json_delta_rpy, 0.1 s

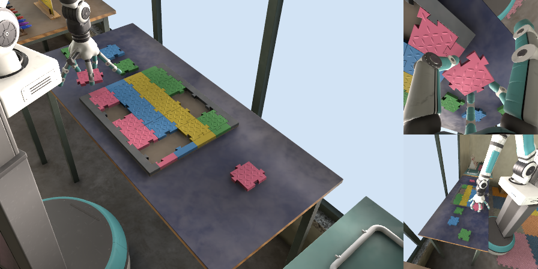R 424 35 67, 0 1 -100, 59 80 1, 83, tips 0 -49 147, 105 -34 135, 29 41 147, -29 40 147, -105 -34 136. Base. Camera -422 -890 938, 63 33 -70, 49 -87 3

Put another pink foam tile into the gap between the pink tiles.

{"arm": {"position": {"x": -7.1, "y": -22.3, "z": 0.3}, "rotation": {"roll": 0.2, "pitch": -0.2, "yaw": -9.4}, "grip": 0.43}}
